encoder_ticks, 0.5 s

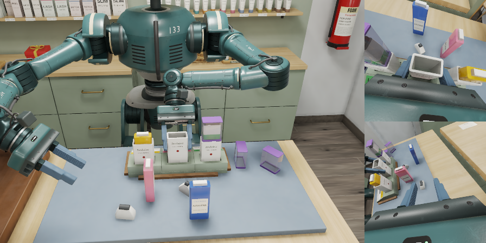R joints 80 38 -69 55 -54 75 -70, 625 -182 197, 13 81 -58, 99 -17 0, 43. L joints 85 25 -101 129 -148 97 106, 434 54 114, 75 1 -66, 1 -100 0, 60. Torso joints 387. Base. Camera 1153 27 640, -85 5 -52, 6 100 0
2959,2480,1261,2671,1430,2904,1256,43,3015,2338,901,3521,360,3149,3249,60,387,0,0,2048

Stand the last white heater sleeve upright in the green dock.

2958,2480,1261,2671,1430,2904,1256,43,2993,2336,879,3511,326,3139,3258,56,387,0,0,2048
